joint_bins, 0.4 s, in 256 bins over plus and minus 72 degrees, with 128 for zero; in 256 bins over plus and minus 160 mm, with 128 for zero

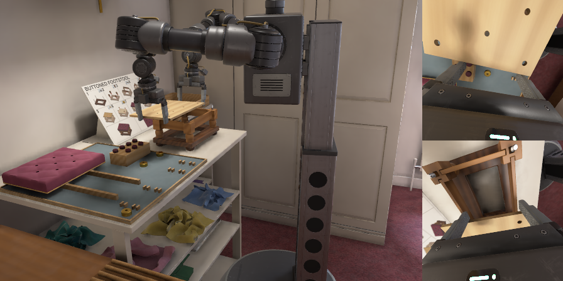R joints 103 45 -110 128 -70 0 97, 427 -261 176, 3 11 -99, -96 28 0, 110. L joints 98 6 -104 91 -71 10 70, 508 18 175, -3 -11 -99, -96 27 0, 110. Torso joints 779. Base. Camera -19 1352 575, 21 -92 -33, -98 -21 -3

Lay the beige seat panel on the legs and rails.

130 150 125 131 124 129 107 255 130 110 124 122 134 131 142 255 127 128 128 128
